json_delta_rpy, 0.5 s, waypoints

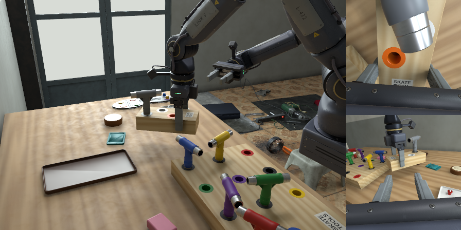R 503 241 915, -37 92 -10, 93 38 -1, 42. L 383 462 856, -1 -1 -100, 73 -68 0, 80. Camera -335 936 1264, 78 -48 -41, -52 -85 1

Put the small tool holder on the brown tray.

{"right": {"position": {"x": -0.3, "y": 0.2, "z": 0.1}, "rotation": {"roll": 0.1, "pitch": -0.1, "yaw": 0.0}}, "left": {"position": {"x": 10.1, "y": 189.5, "z": -17.7}, "rotation": {"roll": 0.8, "pitch": -0.9, "yaw": 27.1}, "grip": 0.64}}
